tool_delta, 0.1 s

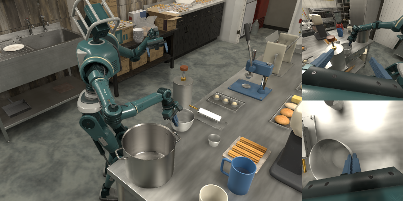R 137 855 1083, 36 93 -3, -53 18 -83, 3. L 40 599 1514, 13 32 -94, -97 23 -5, 110. Camera 925, 0 54 84, 100 1 0

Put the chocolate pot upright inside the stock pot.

R512500468500500500498 L500500500
